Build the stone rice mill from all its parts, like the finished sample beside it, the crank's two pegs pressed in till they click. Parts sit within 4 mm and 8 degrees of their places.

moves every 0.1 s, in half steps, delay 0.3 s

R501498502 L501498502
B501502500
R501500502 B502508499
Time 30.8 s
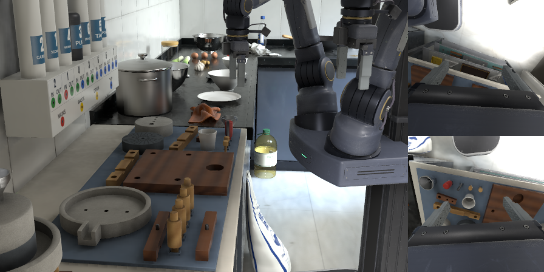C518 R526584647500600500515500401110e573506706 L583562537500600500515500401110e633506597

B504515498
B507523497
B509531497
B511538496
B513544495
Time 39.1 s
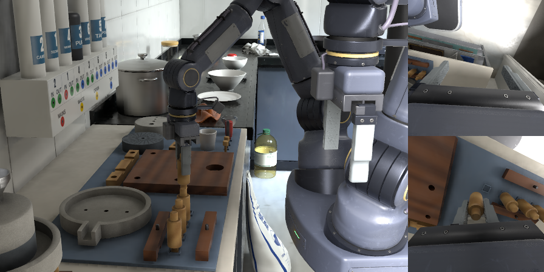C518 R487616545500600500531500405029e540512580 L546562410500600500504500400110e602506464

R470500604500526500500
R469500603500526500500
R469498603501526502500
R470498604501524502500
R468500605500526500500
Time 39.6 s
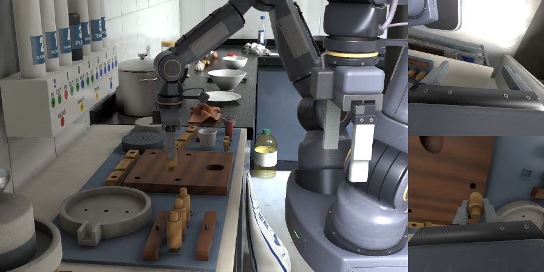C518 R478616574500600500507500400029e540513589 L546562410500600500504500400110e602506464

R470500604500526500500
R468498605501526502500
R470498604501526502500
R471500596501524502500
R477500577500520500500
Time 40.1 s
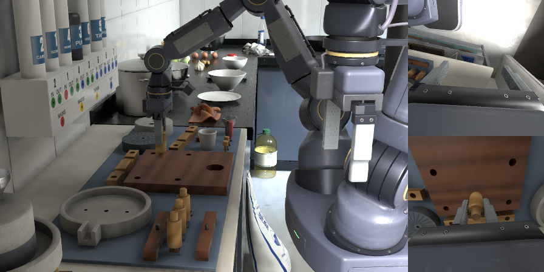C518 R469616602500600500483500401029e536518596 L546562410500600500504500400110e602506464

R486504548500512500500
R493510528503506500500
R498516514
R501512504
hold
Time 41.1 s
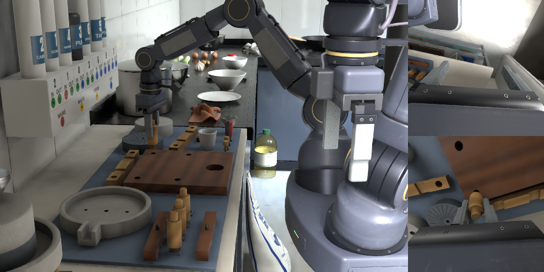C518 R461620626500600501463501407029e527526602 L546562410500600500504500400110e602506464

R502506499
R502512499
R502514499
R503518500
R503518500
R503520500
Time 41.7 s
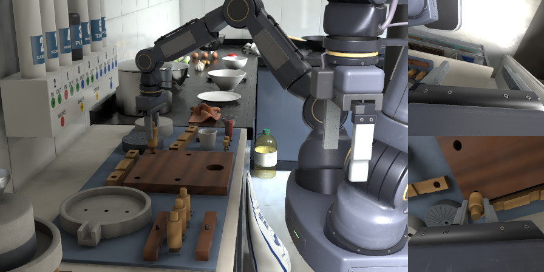C518 R461622626499600500463500407029e527526602 L546562410500600500504500400110e602506464

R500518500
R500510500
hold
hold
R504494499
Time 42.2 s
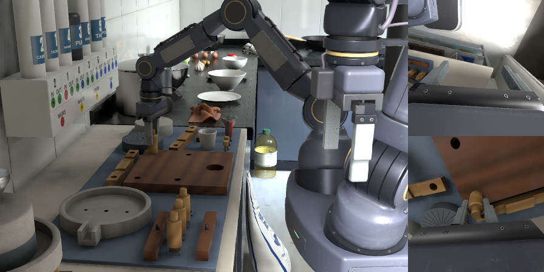C518 R461626626499600500463500407028e525528603 L546562410500600500504500400110e602506464

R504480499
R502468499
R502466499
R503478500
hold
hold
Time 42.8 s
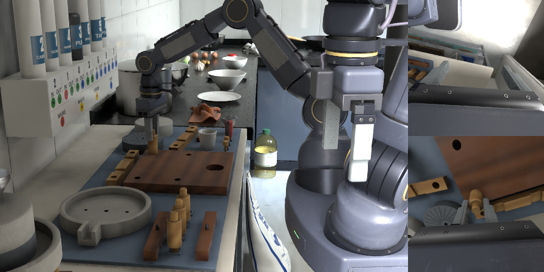C518 R461622626499600501463500407028e527527602 L546562410500600500504500400110e602506464

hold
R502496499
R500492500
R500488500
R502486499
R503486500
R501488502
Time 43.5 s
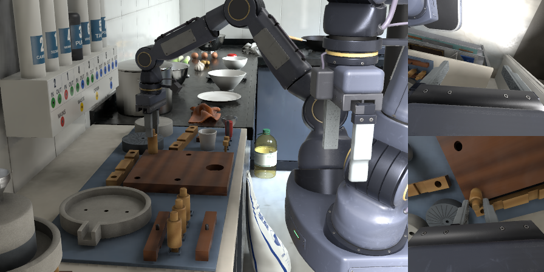C518 R461619626500600501463500407028e528526602 L546562410500600500504500400110e602506464

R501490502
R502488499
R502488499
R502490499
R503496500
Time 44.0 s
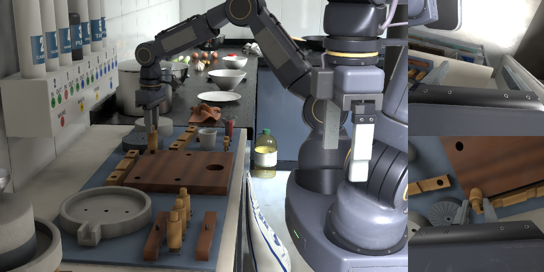C518 R461617626499600500463500407028e528525602 L546562410500600500504500400110e602506464

R503504500
R503514500
R502520499
R500520500
R502518499
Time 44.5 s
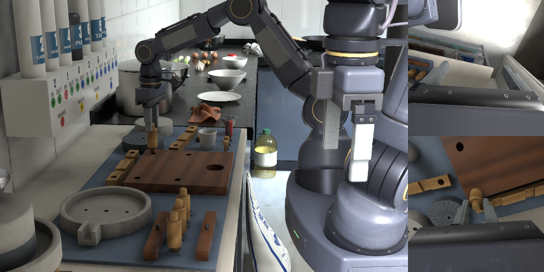C518 R461615626499600501463500407028e529525602 L546562410500600500504500400110e602506464

R502512499
hold
hold
R501502502499500498500
hold
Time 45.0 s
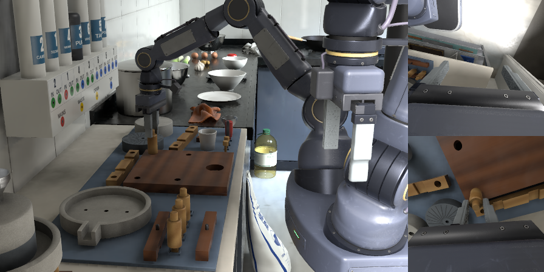C518 R461620626499600501463500407028e527526602 L546562410500600500504500400110e602506464

hold
R503502500500500500516
hold
hold
hold
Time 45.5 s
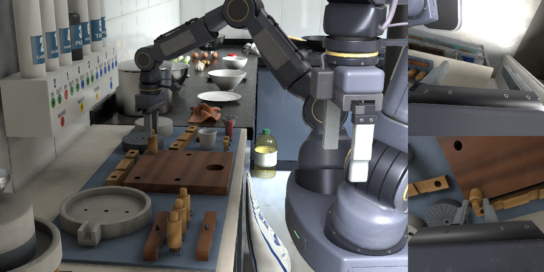C518 R461620626500600500463500407028e527527602 L546562410500600500504500400110e602506464

R503494500
R502472499
R502448496
R507438482
R513444463500498500500
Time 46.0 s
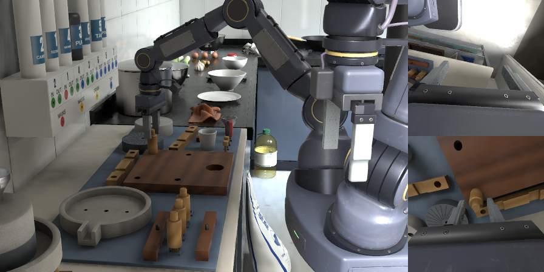C518 R461620626500600500463500407044e527527602 L546562410500600500504500400110e602506464

R518466434500496500500
R525488409500494500500
R528498400500492500500
R530500396500492500500
R528500397500494500500
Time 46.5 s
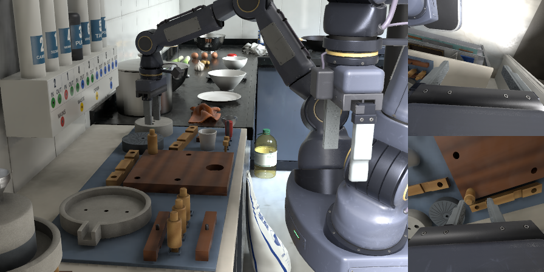C518 R463608618500600500465500407044e533520599 L546562410500600500504500400110e602506464

R528498397500494500500
R528498397500492500500
R528500400499492498500
R529500401499492498500
R528500400498492501500
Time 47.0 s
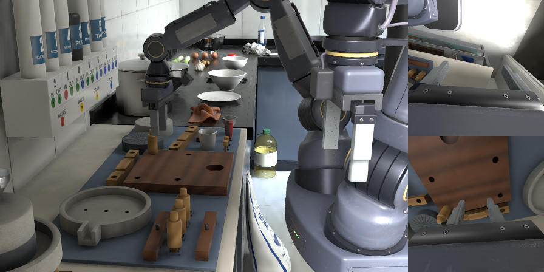C518 R470608590500600501471501404044e540514592 L546562410500600500504500400110e602506464

R528498400498494501500
R530498399499494498500
R528500400499492498500
R530500399500492500500
R530500399500494500500
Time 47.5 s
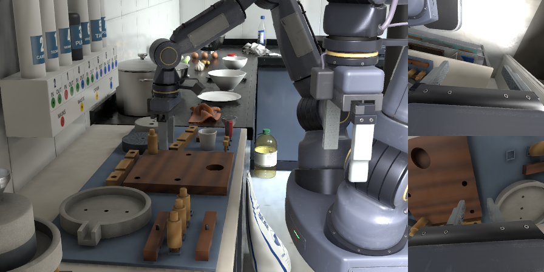C518 R477608562500600500478500403044e543511585 L546562410500600500504500400110e602506464

R530500399498494501500
R526500401498492501500
R526504407500492500500
R520524433499494498500
R511540464
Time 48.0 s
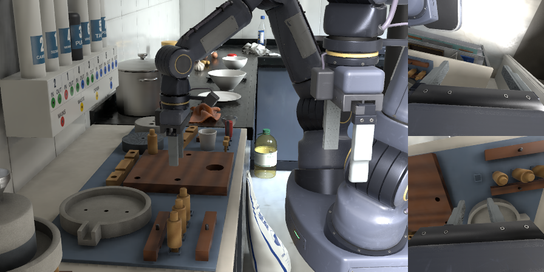C518 R485608535500600501484500401044e541511574 L546562410500600500504500400110e602506464

R506532488
hold
hold
hold
hold
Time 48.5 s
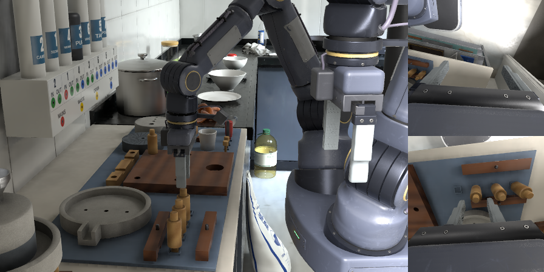C518 R489614519501600500488500401044e537514564 L546562410500600500504500400110e602506464

R501516502
R500536503
R500548503
R501548502
R501546502
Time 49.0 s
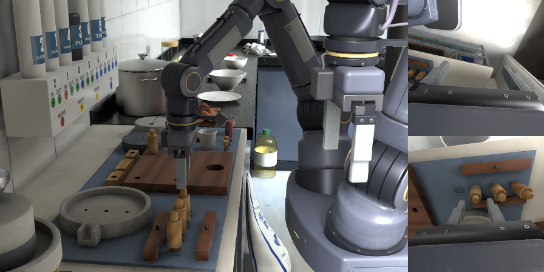C518 R489616519500600500488500401044e536514564 L546562410500600500504500400110e602506464

R502538503500500503500
R502522503
hold
hold
R501498502500500500460
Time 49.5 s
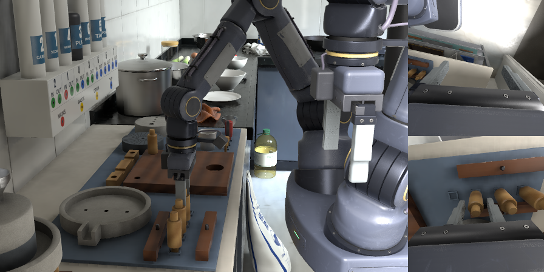C518 R488628519500600500488500401044e531518560 L546562410500600500504500400110e602506464

R501498502500500500460
R501498502500500500460
hold
R501500502500500500460
R503500500500500500470
hold
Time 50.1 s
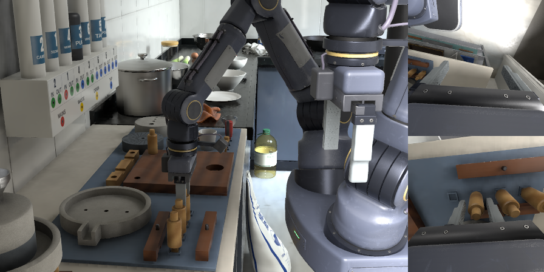C518 R488629520500600500488500401035e531518560 L546562410500600500504500400110e602506464

hold
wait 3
R502472503
R502446506
R502438526500502500500
R501444552500504500500
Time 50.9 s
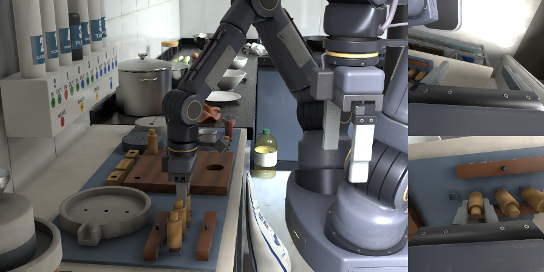C518 R489629520500600501488501401029e531518559 L546562410500600500504500400110e602506464

R502464580500506500500
R502488598500508500500
R501498606500508500500
R501500609500508500500
R501500606500508500500
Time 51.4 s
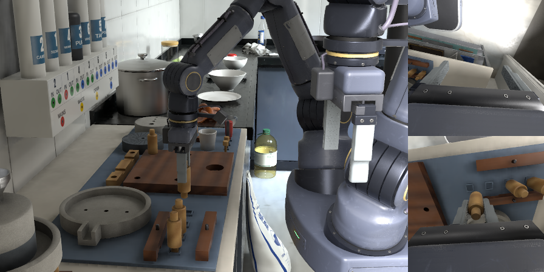C518 R488616532499600500485500401029e538512570 L546562410500600500504500400110e602506464

R501500609500508500500
R503498605502506499500
R502498608502508499500
R501500606500508500500
R501500606501508502500
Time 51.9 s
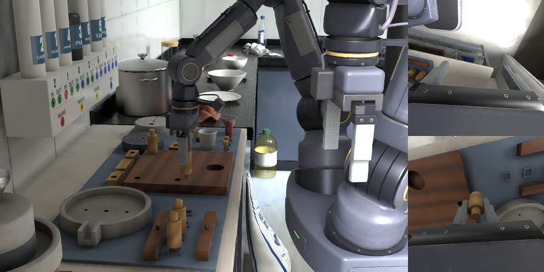C518 R488616561500600499477499403029e545510585 L546562410500600500504500400110e602506464

R500498607501508502500
R501498609500508500500
R501500606500508500500
R503500605503508500500
R502498600503508500500
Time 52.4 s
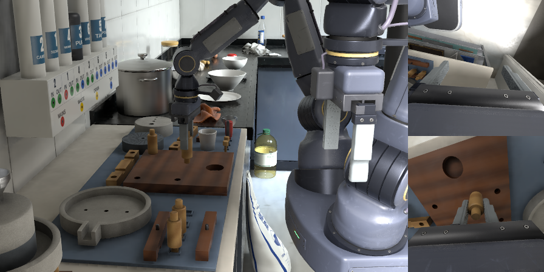C518 R488616590499600499470499404029e551510594 L546562410500600500504500400110e602506464

R500498594500506500500
R502502573500504500500
R501504552500504500500
R500510527
R502516513
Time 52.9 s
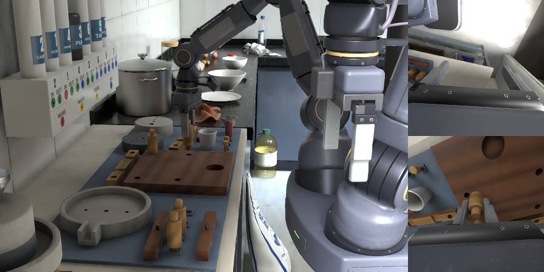C518 R488617618500600500464499407029e550512600 L546562410500600500504500400110e602506464

R501512504
hold
hold
hold
hold
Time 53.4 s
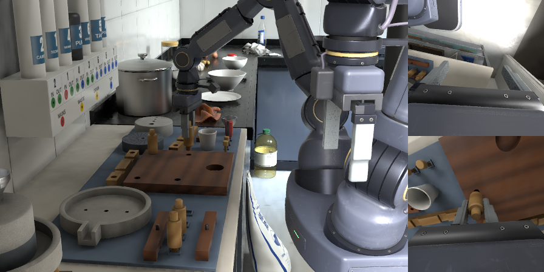C518 R488620623500600500463500407029e547514602 L546562410500600500504500400110e602506464

hold
R502498499
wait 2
R503504498501500502500
R502508496503500500500
R500510497
R502514499
R503518500
R502520499
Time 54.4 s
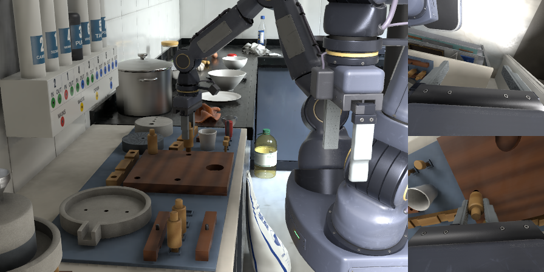C518 R488621623500600501463501407029e547514601 L546562410500600500504500400110e602506464

R502520499
R502518499
R503510500
hold
hold
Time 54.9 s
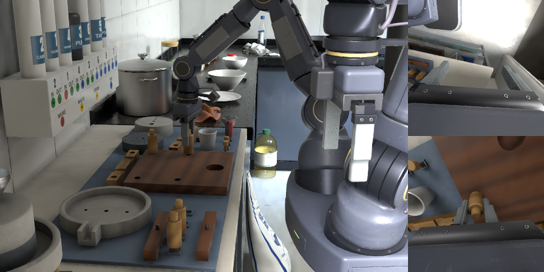C518 R488626623500600501463501407029e544516602 L546562410500600500504500400110e602506464

R502502499500500500515
hold
hold
hold
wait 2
R501482502
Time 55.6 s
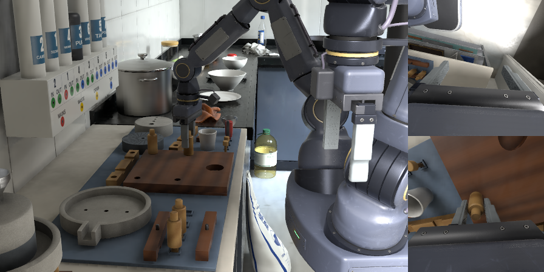C518 R488627622500600501463500407040e543516602 L546562410500600500504500400110e602506464

R501456502
R503434498
R502422493
R501428472
R500452440500496500500
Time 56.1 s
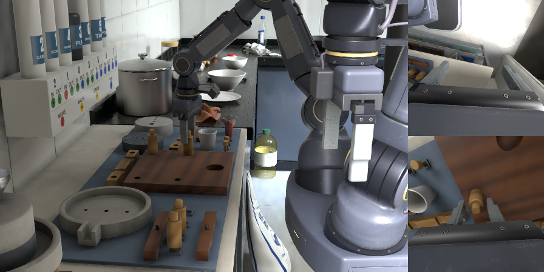C518 R488621623500600501463500407044e546515602 L546562410500600500504500400110e602506464

R500472413500494500500
R501490400500494500500
R502498394500494500500
R500500396499494498500
R499500394499492498500
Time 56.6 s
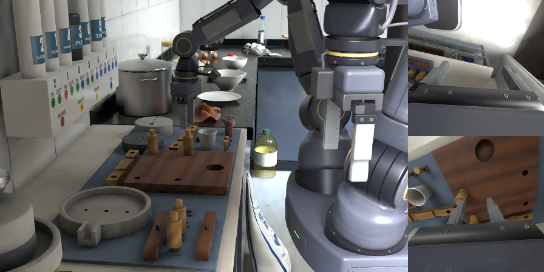C518 R488608608499600501466501406044e555510599 L546562410500600500504500400110e602506464

R502500394500492500500
R500500393498494501500
R500500393497494500500
R500500393497492500500
R502498394500492500500
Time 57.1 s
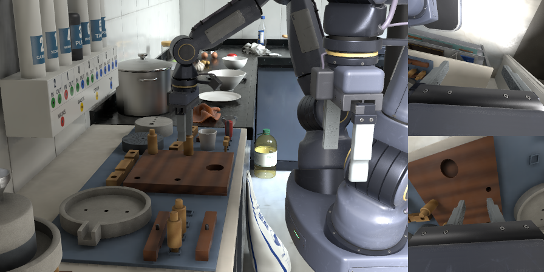C518 R488608579500600501472501404044e554509594 L546562410500600500504500400110e602506464

R502498394500494500500
R500500393498494501500
R499500394498494501500
R499500394500492500500
R502500394499492498500
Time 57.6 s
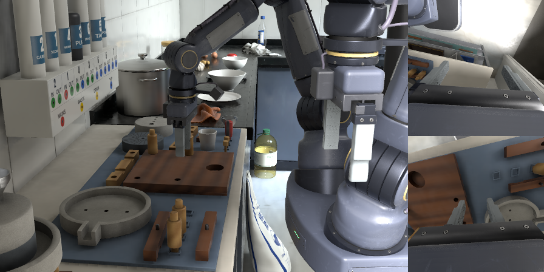C518 R487608550500600501478501402044e547509584 L546562410500600500504500400110e602506464

R503498396497494500500
R500498396498494501500
R500500396498492501500
R501514414498492501500
R501534447
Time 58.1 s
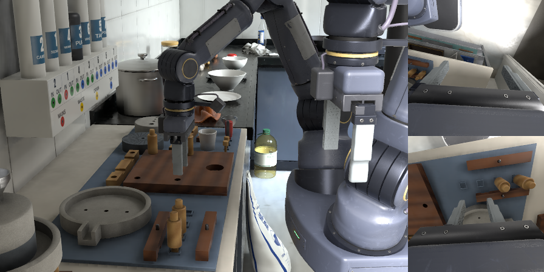C518 R487608521500600500484500401044e538512569 L546562410500600500504500400110e602506464

R501536477
R501520494
hold
R502498503
hold
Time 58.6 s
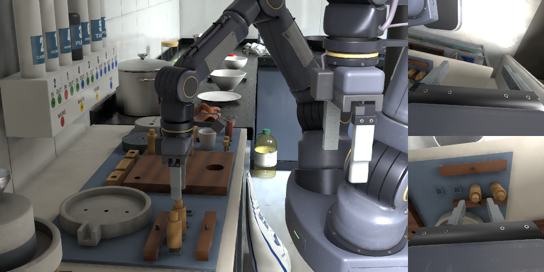C518 R487614504500600500488500401044e532517556 L546562410500600500504500400110e602506464

hold
hold
R504498505
hold
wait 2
R501516502
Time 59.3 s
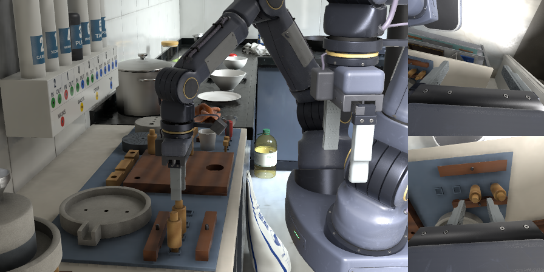C518 R487614504499600500488500401044e532517556 L546562410500600500504500400110e602506464

R502536503
R502548503
R501548504
R501546504500500497500
R502538503
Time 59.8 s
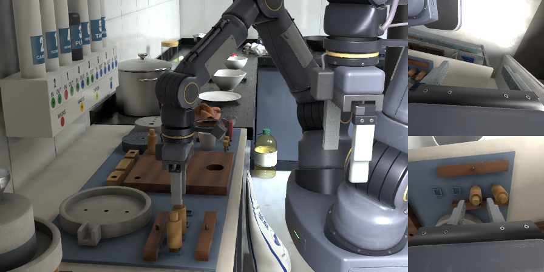C518 R487618505500600500488500401044e531518555 L546562410500600500504500400110e602506464

R501522502
hold
hold
R501498502498500501460
R501498502498500501460
